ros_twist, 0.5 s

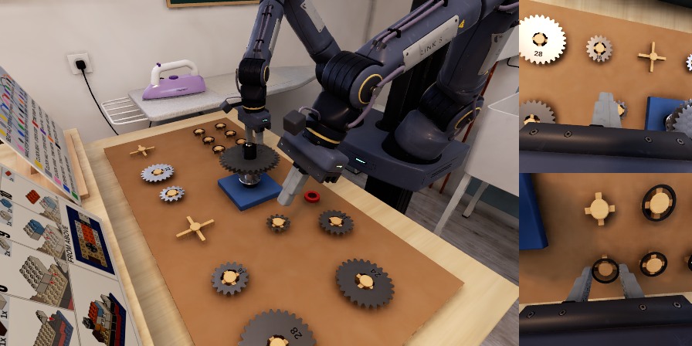R 446 -145 44, 0 0 -100, 0 -100 0, 41. L 610 216 153, 40 -12 -91, 1 -99 14, 0. Base. Camera 876 525 482, -46 -69 -56, -83 56 0

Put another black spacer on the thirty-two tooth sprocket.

right_twist: {linear: {x: 0.069, y: 0.093, z: 0.147}, angular: {x: 0.00, y: 0.00, z: 0.11}}
right_gripper: {position: 0.031}
left_twist: {linear: {x: 0.000, y: 0.000, z: 0.000}, angular: {x: 0.00, y: 0.00, z: 0.00}}
left_gripper: {position: 0.000}
cmd_vel: {linear: {x: 0.000, y: 0.000}, angular: {z: 0.000}}
